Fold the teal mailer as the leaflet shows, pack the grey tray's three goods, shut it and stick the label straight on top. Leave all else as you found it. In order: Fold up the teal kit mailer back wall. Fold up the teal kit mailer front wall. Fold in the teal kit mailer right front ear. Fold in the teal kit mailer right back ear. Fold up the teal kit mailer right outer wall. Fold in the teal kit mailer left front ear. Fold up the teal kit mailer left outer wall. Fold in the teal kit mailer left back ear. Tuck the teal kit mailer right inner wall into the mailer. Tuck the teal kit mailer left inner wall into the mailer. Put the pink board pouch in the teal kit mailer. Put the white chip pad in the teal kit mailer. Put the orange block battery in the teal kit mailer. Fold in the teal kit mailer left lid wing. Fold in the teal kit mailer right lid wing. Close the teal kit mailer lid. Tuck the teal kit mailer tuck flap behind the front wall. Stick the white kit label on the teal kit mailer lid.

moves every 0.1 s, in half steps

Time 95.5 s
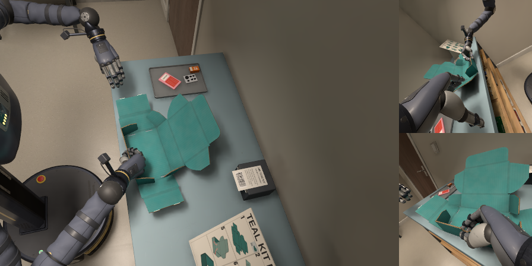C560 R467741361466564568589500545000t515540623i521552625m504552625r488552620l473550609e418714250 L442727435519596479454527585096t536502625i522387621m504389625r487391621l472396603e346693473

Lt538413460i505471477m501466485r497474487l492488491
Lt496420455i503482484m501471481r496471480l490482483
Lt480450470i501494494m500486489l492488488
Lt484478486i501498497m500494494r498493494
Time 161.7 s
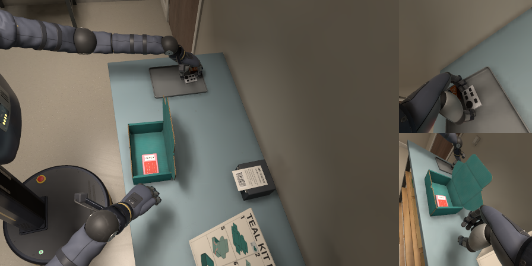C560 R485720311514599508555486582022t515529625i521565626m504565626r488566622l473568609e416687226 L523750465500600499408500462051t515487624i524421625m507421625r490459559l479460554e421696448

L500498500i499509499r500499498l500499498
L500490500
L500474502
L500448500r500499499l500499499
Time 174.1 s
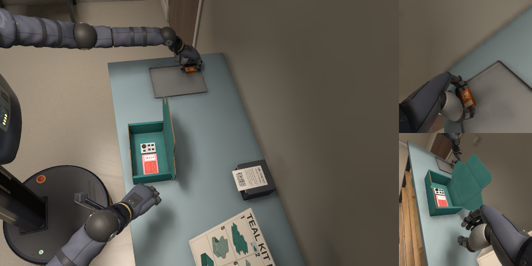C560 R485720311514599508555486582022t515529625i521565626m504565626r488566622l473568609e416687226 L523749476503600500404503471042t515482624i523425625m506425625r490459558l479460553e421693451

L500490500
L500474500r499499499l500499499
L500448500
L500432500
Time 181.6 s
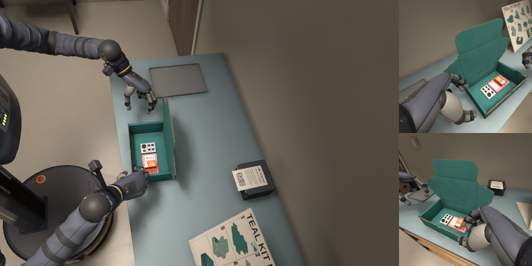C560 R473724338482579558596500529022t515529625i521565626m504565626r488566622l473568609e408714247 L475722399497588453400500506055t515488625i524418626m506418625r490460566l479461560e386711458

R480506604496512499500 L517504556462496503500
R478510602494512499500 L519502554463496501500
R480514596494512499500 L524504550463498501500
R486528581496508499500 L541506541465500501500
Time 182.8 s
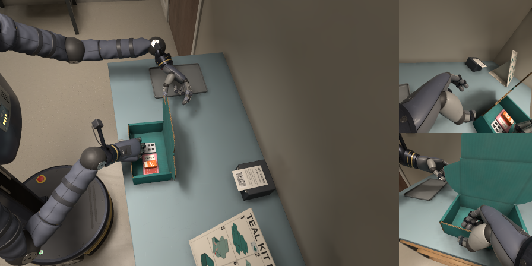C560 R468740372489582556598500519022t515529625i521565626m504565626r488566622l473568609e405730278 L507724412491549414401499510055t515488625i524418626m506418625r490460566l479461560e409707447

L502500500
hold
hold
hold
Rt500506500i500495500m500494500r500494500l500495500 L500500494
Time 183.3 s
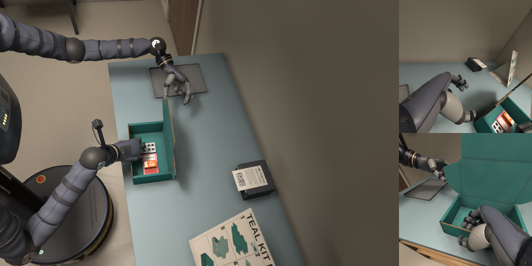C560 R468740372489582556598500519021t515529625i521565626m504565626r488566622l473568609e405730278 L508724412491549414400500510055t515488625i524418626m506418625r490460566l479461560e409707447

L501500488
Rt500506500i500494500m500494500r500494499l500495500 L500500485
Rt500506500i500494500m500494500r500494499l500495500 L500500485
Rt500505500i500494500m500494500r500495500l500495500 L500500485
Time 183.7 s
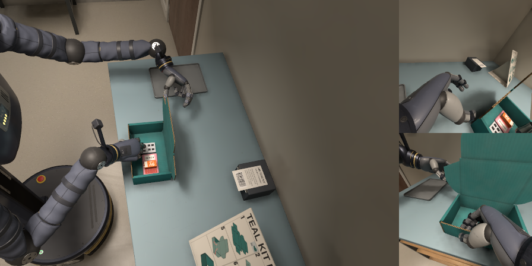C560 R468740372489582556598500519005t515537625i521557626m504556626r488557621l472560609e405730278 L508724409491549414400500510055t515488625i524418626m506418625r490460566l479461560e409708446

Rt500506500i500494500m500494500r500496500l500495500 L500500485
Rt500502499i500497499m500499499r500494500l500493500 L500500485
Rt501511496i500495498m500498498r500494500l500493500 L500500485
Rt502523490i499490495m500495497r500495499 L499500487
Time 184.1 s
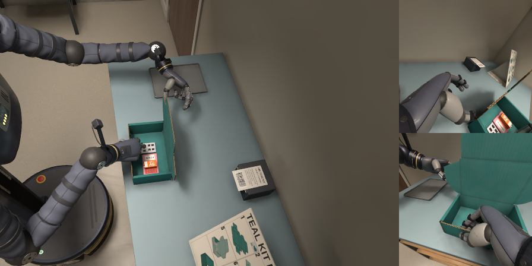C560 R468740372489582556598500519000t515539625i521553625m504554625r488553622l472553609e405730278 L508724406491549414400499510055t515488625i524418626m506418625r490460566l479461560e409709445

R500502500t504533483i499485493m500492496r500495498 L497500487
R500506500i499485493r501494497l501498499 L490500491
R498512500t504532483i498485493m501492496 L481500495
R498512500500502500500 L474500496
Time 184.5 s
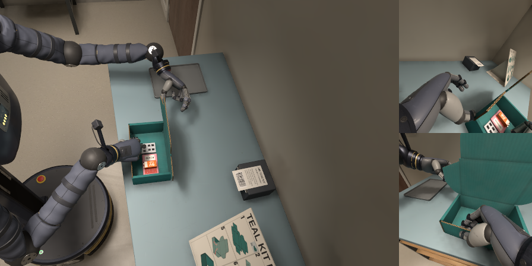C560 R468741372490582557598499519000t516540624i522552625m504552624r488552622l473552609e405729278 L505724404491550414400500510054t515487625i524418626m506418625r490460566l479461560e407710445

Rr501495498 L473500493
L471500491t501502500
L475500485t501503500
L476500480t501505500
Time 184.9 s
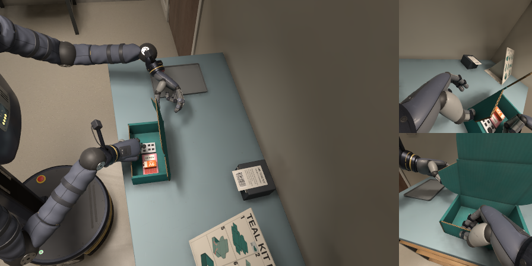C560 R468741372490582557598499519000t516540624i521552625m504552624r488552622l473552609e404729278 L499724402492550414400500510052t514486624i524418626m506418625r490460566l479461560e401713446

L479500476
L485500471t502506500
L489500468
L494498466t503505500
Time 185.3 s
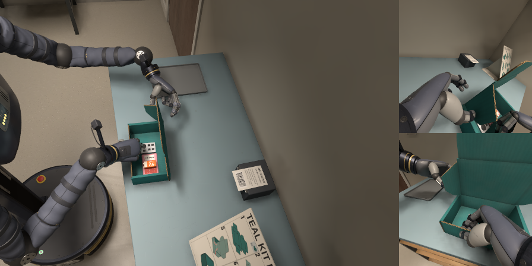C560 R468741372490582557598499519000t516540624i521552625m504552624r488552622l473552609e404730278 L496724396491550414400500510055t513489624i524418626m506418625r490460566l479461560e398715446

L498498467t504505500
L504498468
L507498471t503502500
L511498474t502500500
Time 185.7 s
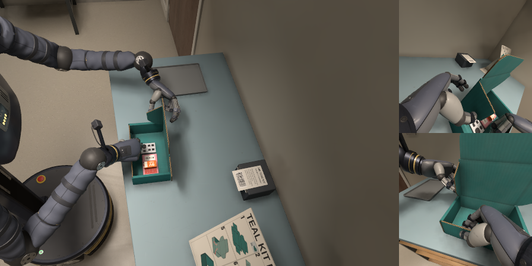C560 R468741372490582557598499519000t516541624i521552625m504553624r488552622l473552609e404730278 L496723390491550414401500510059t515493624i524418626m506418625r490460566l479461560e399716443

Rt503531484m500493497r501494497l500499500 L512498478t502499500
L507498487t502498500
L503500495t502497501
Lt502497501
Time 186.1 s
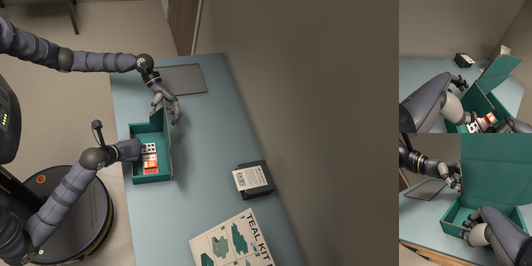C560 R468741372490582557598499519000t516541624i521552625m503553625r488552622l472552609e404730278 L497723388491549414400500510058t516491624i524418626m506418625r490460566l479461560e400716442

Lt502497501
Lt501497500
Lt501497500
Lt501500500i500501500m500501500
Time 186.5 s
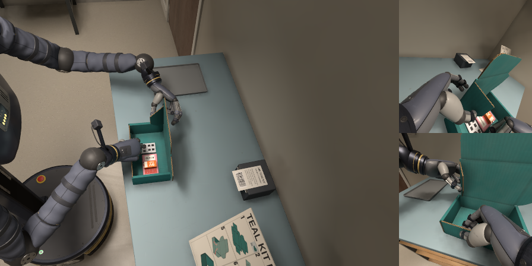C560 R468741372490582557598499519000t516541624i521552625m503553625r488552622l472552609e404730278 L497723388491549414400500510056t516490625i524418626m506418625r490460566l479461560e400716442

L500502498500498500500t500501500i500505500m500505500e497498505
L501502496500496500500t499502500
Rt502530485r500494497l500498499 L499502496500494500500i500505500m500505500
L499502496500492500500i500506500m500505500
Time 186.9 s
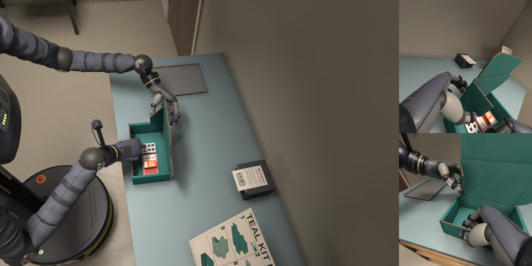C560 R468741372490582557598499519000t516541624i521552625m503553625r488552621l472552609e404729278 L497723387494549413400500507053t514492625i524424626m506424625r490460566l479461560e399716442

L499502496500490500500i500506500m500505500
L499500496498490500500i500506500m500505500
L499500496500492500500i500506500m500505500
L499500496500492500500i500506500m500505500
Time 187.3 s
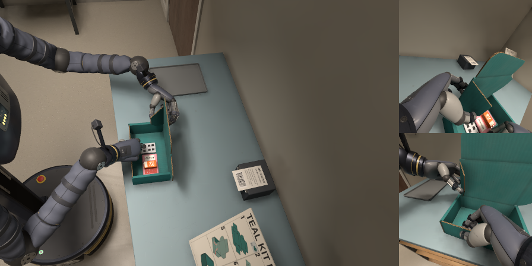C560 R468741372490582557598499519000t515541624i520552625m503553625r487552621l472552609e404729278 L497723386500549413400500500046t514492625i524432626m506430625r490460566l479461560e396717442

L501502494500490500500i500506500m500505500
L501502494500490500500i500506500m500505500
L501500494500492500500i500506500m500505500
L501500496500492500500i500506500m500505500
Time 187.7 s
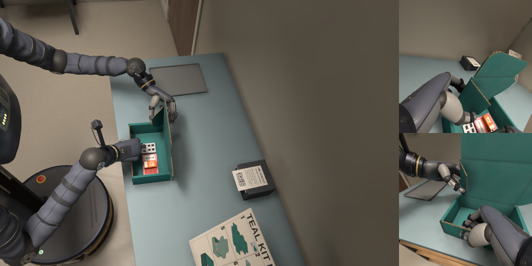C560 R468741372490582557598499519000t515541624i520552625m503553625r487552621l472552609e404729278 L497723386505549413400500494039t514492625i524439626m506437625r490460566l479461560e394719441

L501500496500492500500i500506500m500505500
L501500496500492500500i500501500m500505500
L503500495500492500500i499500499m500505500
L503502495500490500500m500505500
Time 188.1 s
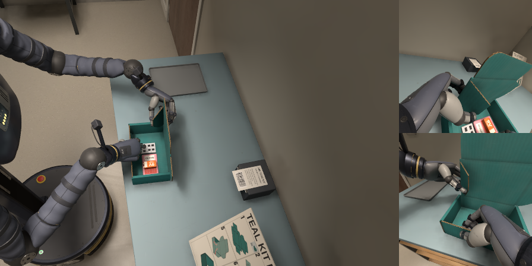C560 R468741372490582557598499519000t515540624i520552625m503553625r487552621l472552609e404729278 L498723385511549414401500488035t514492625i524442625m506443626r490460566l479461560e393720440

L503502497500490500500t501495500i500502500m500501500
L503500497500492500500t502488499i499505499m500502498r500500499l500499499
Lt502487499m500503498r500500498l500499498
Rt501530485i499486493m501494497r501493496 L502500499500498502500t501487499i499507498m500506498r500500497
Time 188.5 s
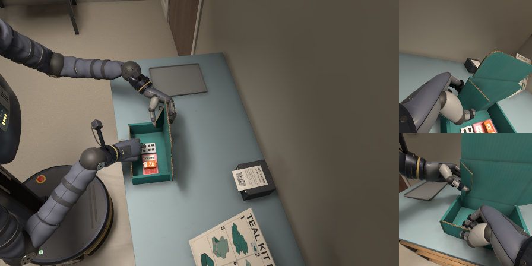C560 R468741372490582557598499519000t515540624i520552625m503553625r487552621l472552609e404729278 L498723385515549414401500483025t515484624i523444625m506444625r490460565l479460558e391721439

Li499508498m500508498r500500497l500500498
Lt500491499i499508498m499508497r500500497l500500498
Lt500490499i499508498m499509497l500500498
Lt500489498i499507498m499509497r500499498l500499498
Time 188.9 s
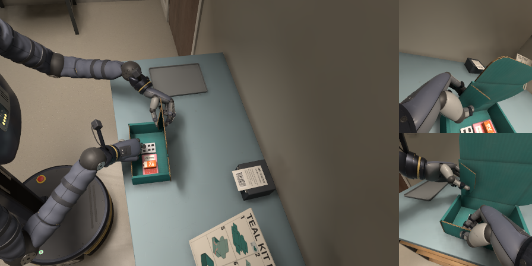C560 R468741372490582557598499519000t515541624i518552624m504553625r487552621l472552609e404729278 L499723384515549414402499483012t515477624i523451624m506450624r490460562l478460556e392721439

Lt500489498i499507498m499509497r500499498l500499498
Lt500489498i498507498m499510496
L500502500500500500500t500489498i498507498m499510496
Lt500489497i498508497m500511495
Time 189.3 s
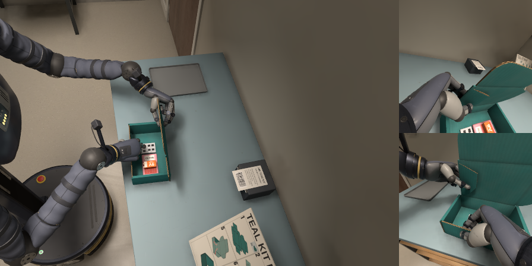C560 R468741372490582557598499519000t515541624i518553624m504553625r487552621l472552609e404729278 L499723384515549414402500483004t514473623i522455624m503453624r490459560l478459554e392721439

Lt501486497m501512494
Lt501485496
Lt501483495r500499499
Lt501482495m499512493l501500499
Rt501530485m501494498r502493497l499498500 L498502500
